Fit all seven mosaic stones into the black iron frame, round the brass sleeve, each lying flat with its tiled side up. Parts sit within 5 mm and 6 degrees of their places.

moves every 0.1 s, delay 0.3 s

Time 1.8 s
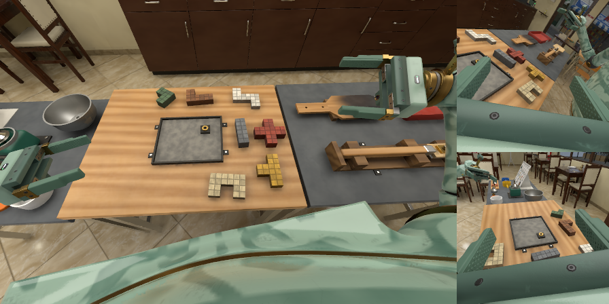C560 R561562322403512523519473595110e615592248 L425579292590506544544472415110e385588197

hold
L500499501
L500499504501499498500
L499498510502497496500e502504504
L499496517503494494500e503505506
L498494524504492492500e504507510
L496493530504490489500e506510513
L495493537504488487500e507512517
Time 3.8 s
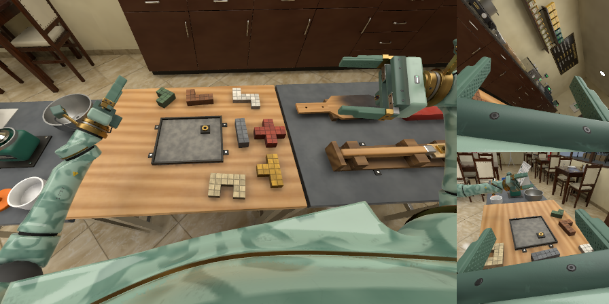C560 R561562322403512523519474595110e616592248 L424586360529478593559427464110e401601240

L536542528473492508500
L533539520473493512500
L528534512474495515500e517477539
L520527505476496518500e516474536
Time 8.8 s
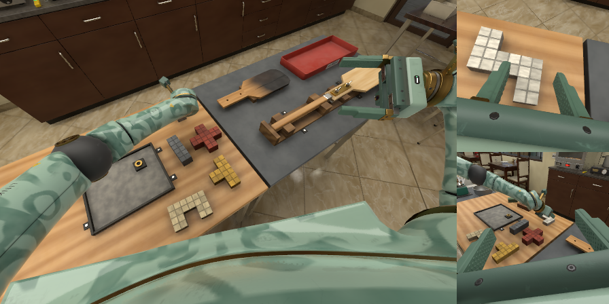C560 R561562322403512523519474595110e615592248 L448633380461566564586500552060e434575286

L500509500
L500504500
hold
hold
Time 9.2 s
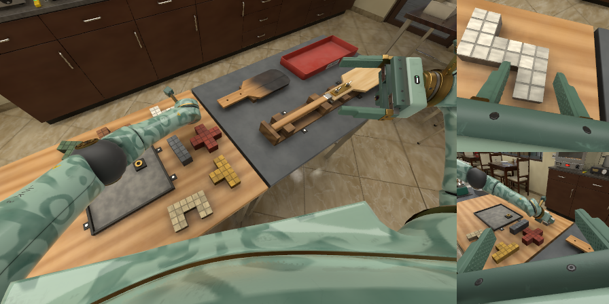C560 R561562322403512523519474595110e615592248 L448640380461566564586500552060e439577285

L500499499500500500465
hold
hold
hold
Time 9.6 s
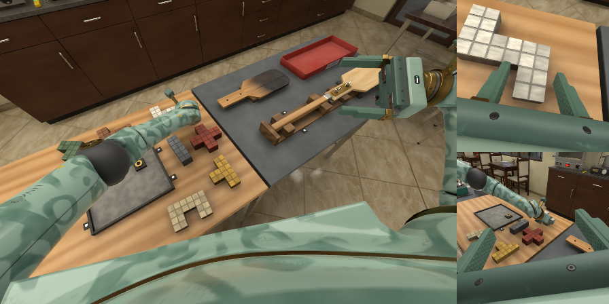C560 R561562322403512522519474595110e615592248 L448641380461566565586500552058e439577285

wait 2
L500493499
L500484496
L499474490
L498468481
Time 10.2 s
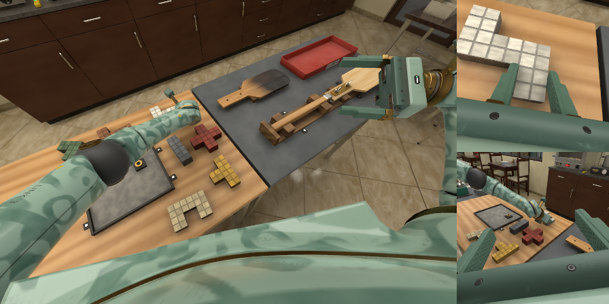C560 R561562322403512522519474595110e615592248 L448641380461566565586500552040e439577285

L496470470e458503488
L494478460e459507483
L493487451e462512477
L492494447501499501500e467516473
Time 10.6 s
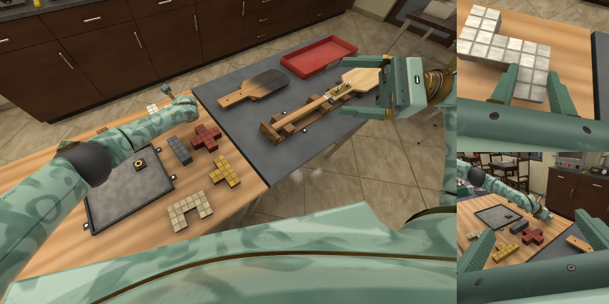C560 R561562322403512522519474595110e615592248 L447631374461566564585500552040e423578282

L492498444
L491499442
L491498439
L490498438500499501500
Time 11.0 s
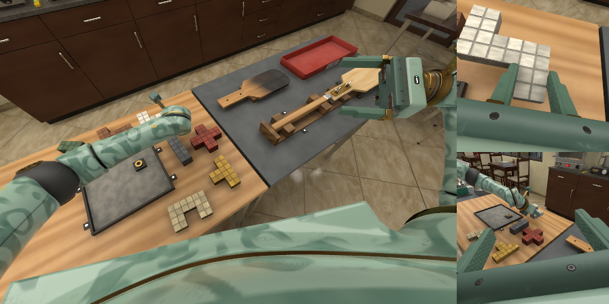C560 R561562322403512522519474595110e615592248 L444626353461566564585499553040e408584271

L490498440
L491499444e481508465
L493499454
L494500466
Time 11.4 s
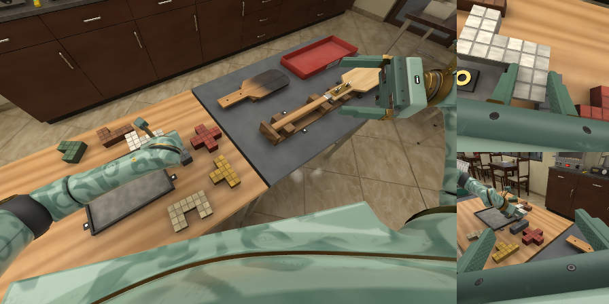C560 R561562322403512522519474595110e616592248 L441626331460566564585499553040e400589259

L496505480
L498512491
L500515497
L500513499
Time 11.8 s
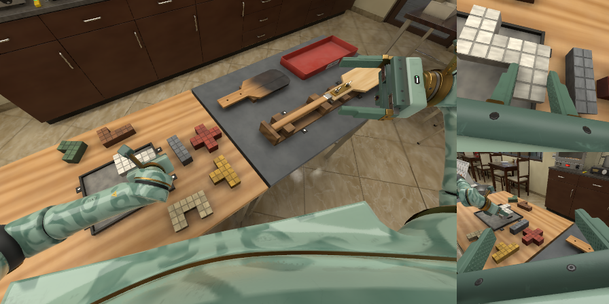C560 R561562322403512522519473595110e615592248 L437627310460566564585500553040e392592245

L500507499
hold
hold
hold
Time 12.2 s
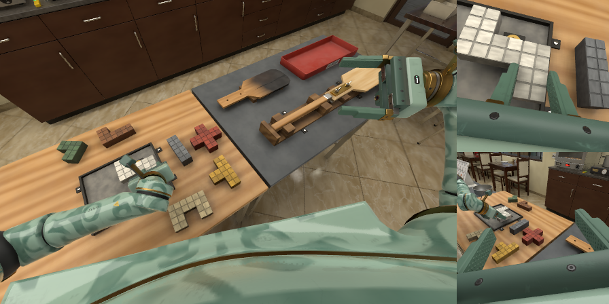C560 R561562322403512522519474595110e615592248 L437633309460566564584500554040e393592244

hold
hold
L500498500
hold
hold
L500498499
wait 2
L501499499501499502500
L502500499
L503500499
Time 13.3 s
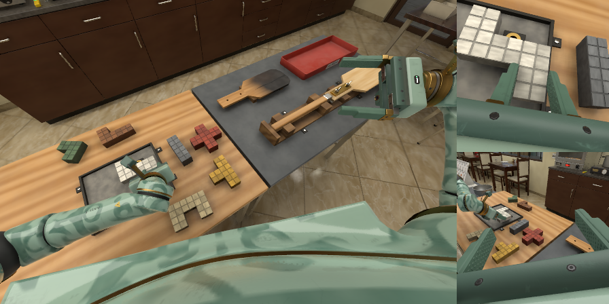C560 R561562322403512522519474595110e615592248 L437633309460566564584500554040e393592244

L502501499500500502500
L501502499
L501503499
L500504499
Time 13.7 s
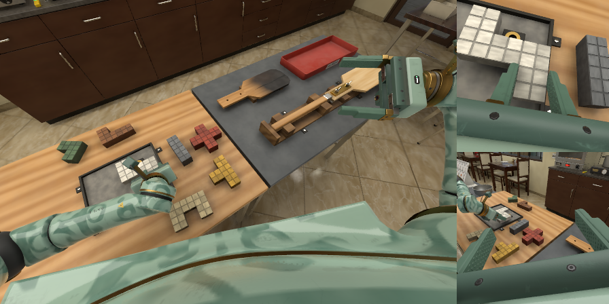C560 R561562322403512522519474595110e615592248 L438634309458565564584501554040e394593244

L500504499
L500503499
L500503500
L500504500
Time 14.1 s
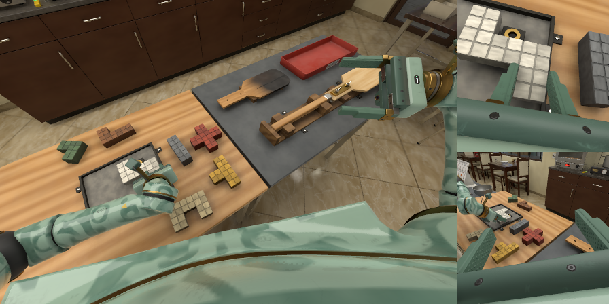C560 R561562322403512522519474595110e615592248 L438636309458565563584501554040e395594244

L500504500
L500503499
L500503499
L500504499
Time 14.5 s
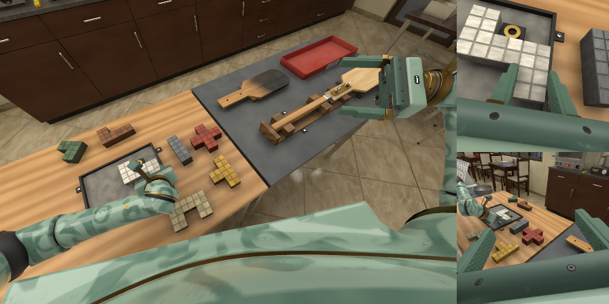C560 R561562322403512522519474595110e615592248 L438638309458565563584501554040e395594245

L500503499
L500499499
hold
hold
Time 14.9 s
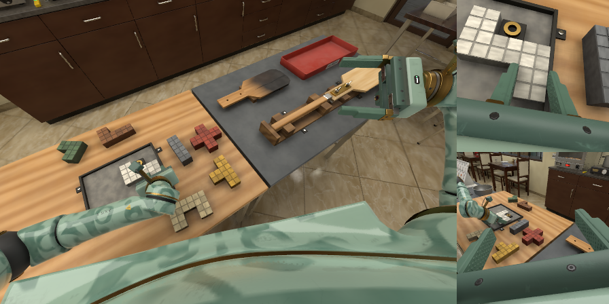C560 R561562322403512522519473595110e615592248 L438640309458564564584501554040e395594245

hold
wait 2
L500499500500500501510
L500500500500500500500
L500498499
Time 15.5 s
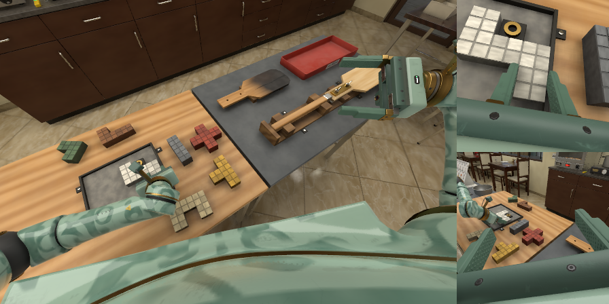C560 R561562322403512522519474595110e615592248 L438639309458565564584501554040e395594244

L500492499
L501485500
L502477502499503500500
L504474504499506499500
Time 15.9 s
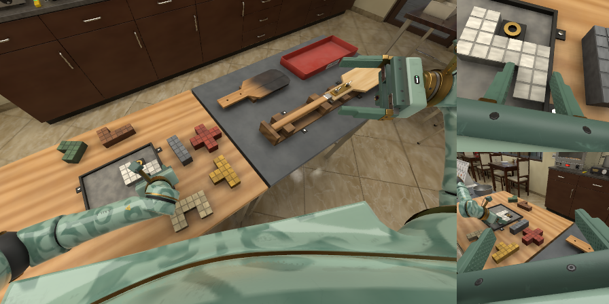C560 R561562322403512522519474595110e615592248 L438638309458565564584501554050e395594244

L508481507498511499500
L513489509497517499500
L518496509496523498500
L520500506495526498504
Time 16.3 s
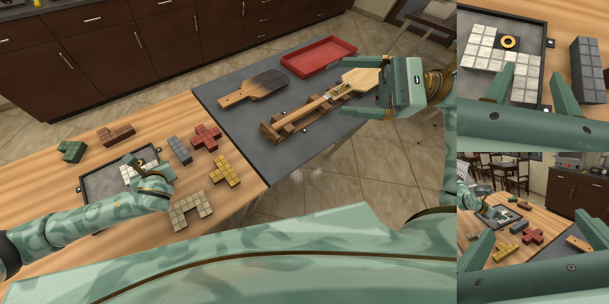C560 R561562322403512522519473595110e615592248 L440629310465566566589501546050e392591246

L520501502494528498500
L520501498494529499503
L520501494494529499500
L520501489494529500500
